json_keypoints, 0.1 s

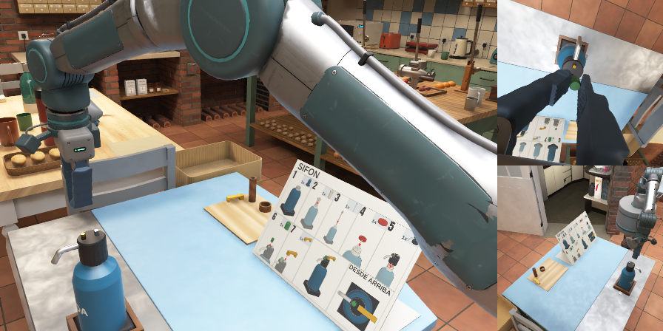R 282 -700 1141, 1 -11 -99, 4 -99 11, 15. Base. Camera 374 14 1496, -50 -77 -40, -85 53 3
{"arm": {"points": [281.1, -687.1, 1260.3, 281.5, -682.7, 1139.1, 283.1, -717.7, 1142.9]}, "base": [0.0, 0.0, 0.000]}

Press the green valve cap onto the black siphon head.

{"arm": {"points": [281.4, -687.9, 1259.7, 282.1, -686.5, 1138.8, 283.4, -715.3, 1142.0]}, "base": [8.2, 0.3, -0.003]}
